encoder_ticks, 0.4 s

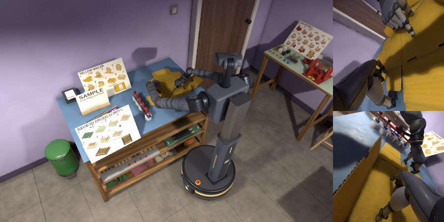R joints 53 16 -61 65 75 -59 -42, 591 -1 832, 1 2 -100, 25 97 2, 75, tips 15 -16 121, 15 103 124, 6 44 74, -10 40 66, -21 39 60. L joints 59 25 -65 45 107 -39 -85, 722 169 832, 39 -6 -92, -32 92 -20, 34, tips 14 -13 109, 16 -80 109, 6 -43 74, -10 -40 66, -22 -39 59. Torso joints 723. Base. Camera -802 984 2397, 58 -35 -74, -52 -85 0
2655,2229,1358,2793,2906,1376,1569,75,15,-16,121,15,103,124,6,44,74,-10,40,66,-21,39,60,2715,2336,1309,2556,3267,1600,1082,34,14,-13,109,16,-80,109,6,-43,74,-10,-40,66,-22,-39,59,723,0,0,2048

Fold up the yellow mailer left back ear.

2648,2219,1354,2762,2910,1381,1548,60,15,-6,125,16,109,123,6,43,74,-10,40,66,-21,39,60,2720,2324,1310,2540,3269,1596,1079,30,18,-17,107,16,-80,109,6,-43,74,-10,-40,66,-21,-39,59,721,0,0,2048
